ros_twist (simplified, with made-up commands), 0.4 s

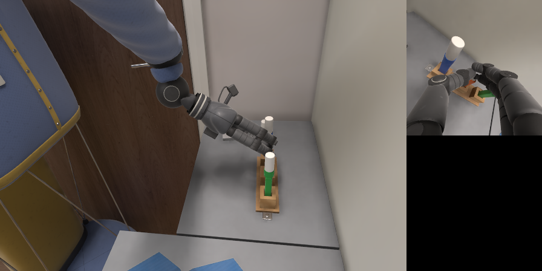R 763 99 122, 82 10 -56, 43 -76 49, 0, tips 0 -8 174, 15 4 175, -15 18 179. Camera 821 -468 590, -29 74 -60, 95 30 -9

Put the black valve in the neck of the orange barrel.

twist: {linear: {x: -0.001, y: 0.000, z: 0.040}, angular: {x: 0.00, y: 0.02, z: -0.01}}
gripper: {position: 0.011}
thumb: {thumb_x: 0.000, thumb_y: -0.021, thumb_z: 0.005}
index: {index_x: 0.000, index_y: 0.026, index_z: 0.006}
middle: {middle_x: 0.000, middle_y: 0.008, middle_z: 0.000}
